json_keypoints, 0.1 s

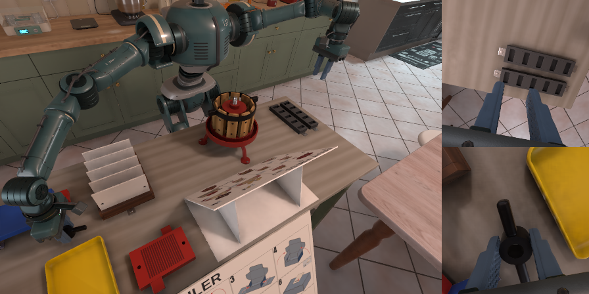R 384 -712 33, 0 -1 -100, 93 -37 0, 33. L 476 251 290, -1 -2 -100, -99 13 1, 28. Base. Camera 845 -563 677, -52 47 -71, 62 78 6
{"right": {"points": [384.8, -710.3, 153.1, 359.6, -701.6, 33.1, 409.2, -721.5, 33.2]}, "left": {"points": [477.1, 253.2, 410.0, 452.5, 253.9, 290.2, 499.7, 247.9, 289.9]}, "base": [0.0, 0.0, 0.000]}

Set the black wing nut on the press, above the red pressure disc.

{"right": {"points": [385.0, -697.4, 202.1, 374.6, -694.1, 82.2, 393.6, -701.5, 82.1]}, "left": {"points": [476.6, 253.6, 410.2, 452.0, 254.2, 290.4, 499.2, 248.3, 290.1]}, "base": [-0.1, -0.2, 0.000]}
